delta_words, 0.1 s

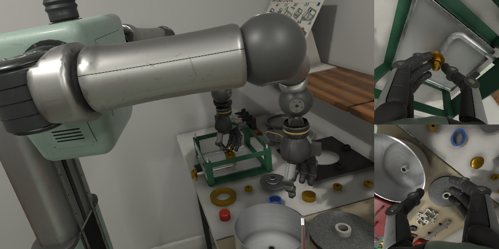R 208 492 660, -1 100 -1, 64 2 77, 49, tips 0 -35 145, 23 32 146, 0 33 146, -23 33 147. L 72 571 1064, 0 100 0, -80 0 -60, 17, tips 0 18 145, 23 -17 147, 0 -17 147, -23 -17 146. Base. Camera 1448, -7 38 92, 99 17 0

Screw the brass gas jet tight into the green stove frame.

R right 0 close 1t500499500i500500500m500500500r500500500 L left 1 near 1 cw 2 close 17t500495500i500505500m500504500r500505500 B500500500
